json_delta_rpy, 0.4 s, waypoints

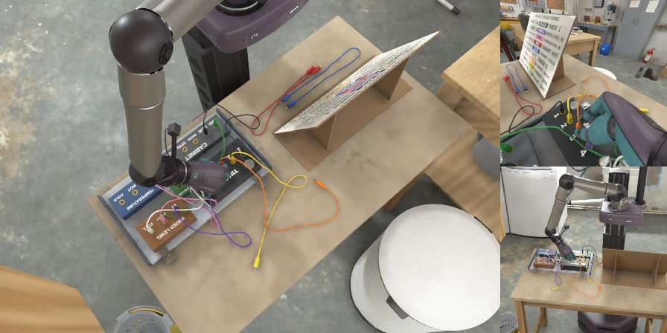R 269 -250 77, -26 46 -85, 86 51 2, 1, tips 15 33 126, 17 55 126, 6 44 67, -10 42 59, -21 40 54. Base. Camera 698 -431 1149, -33 20 -92, 63 78 -5

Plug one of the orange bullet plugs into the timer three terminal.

{"arm": {"position": {"x": -0.3, "y": 0.2, "z": -3.0}, "grip": 0.00, "thumb": {"thumb_x": 1.3, "thumb_y": 12.6, "thumb_z": -3.3}, "index": {"index_x": 1.1, "index_y": -8.4, "index_z": -2.6}, "middle": {"middle_x": 0.0, "middle_y": 0.0, "middle_z": 0.1}, "ring": {"ring_x": -0.1, "ring_y": 0.0, "ring_z": -0.1}, "little": {"little_x": 0.3, "little_y": 0.0, "little_z": 0.2}}, "base": {"forward": -0.1, "left": -0.1, "turn_left": 0.0}}
